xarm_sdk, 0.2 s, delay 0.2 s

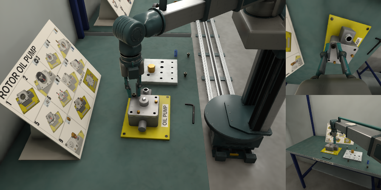R 612 600 948, 0 0 -100, -96 -28 0, 17. Base. Camera 502 1197 1477, 10 -74 -67, -99 -10 -3
arm.set_servo_cartesian([612.1, 600.4, 948.5, 180.0, 0.1, -74.0])
arm.set_gripper_position(149)
base.move(0.0, 0.0, 0.0)

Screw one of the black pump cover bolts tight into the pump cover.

arm.set_servo_cartesian([611.8, 600.8, 948.5, 180.0, 0.0, -10.9])
base.move(0.0, -0.3, 0.0)
